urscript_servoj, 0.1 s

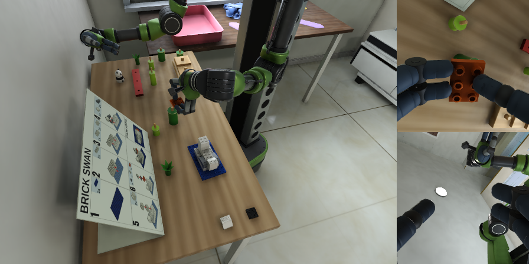R joints 23 19 68 119 -87 151, 566 -191 1029, -15 98 13, -81 -5 -58, 57, tips 0 -38 145, 12 37 146, -12 37 147. L joints 14 -2 119 72 -104 99, 468 143 941, 23 -44 -87, -6 -90 44, 18, tips 0 18 128, 12 -17 130, -12 -17 130. Torso joints 616. Base. Camera 750 649 1464, -39 -52 -76, -81 58 2
servoj([0.3947, 0.3352, 1.1804, 2.0705, -1.5237, 2.6283]) # right
rq_move(139) # right
set_thumb([0.000, -0.038, 0.145]) # right
set_index([0.012, 0.037, 0.146]) # right
set_middle([-0.012, 0.037, 0.147]) # right
servoj([0.2435, -0.0309, 2.0751, 1.2518, -1.8223, 1.7263]) # left
rq_move(219) # left
set_thumb([0.000, 0.018, 0.128]) # left
set_index([0.012, -0.017, 0.130]) # left
set_middle([-0.012, -0.017, 0.130]) # left
set_torso([0.616])
set_base([0.000, 0.000, 0.0000])

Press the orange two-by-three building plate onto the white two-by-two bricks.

rq_move(138) # right
servoj([0.2581, -0.0633, 2.1503, 0.9750, -1.7050, 2.1462]) # left
rq_move(249) # left
set_thumb([0.000, 0.013, 0.126]) # left
set_index([0.012, -0.013, 0.128]) # left
set_middle([-0.012, -0.014, 0.128]) # left
set_base([0.000, 0.000, -0.0003])
